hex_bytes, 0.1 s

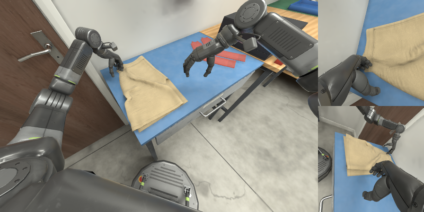R 156 320 379, 0 100 0, -99 0 11, 62, tips 15 8 124, 21 85 125, 4 85 126, -13 86 122, -28 88 109. L -272 415 533, -8 97 -22, -30 -24 -92, 72, tips 15 -3 124, 21 -89 126, 4 -90 126, -12 -91 122, -27 -92 108. Base. Head 15 48. Camera 604, -3 83 55, 100 4 0

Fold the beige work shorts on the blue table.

8008008008008008005A98008008008008008008008008008008008008008008007FD7CD7F18008008003A6800800800800800800800800800800800800800800800800800800800800
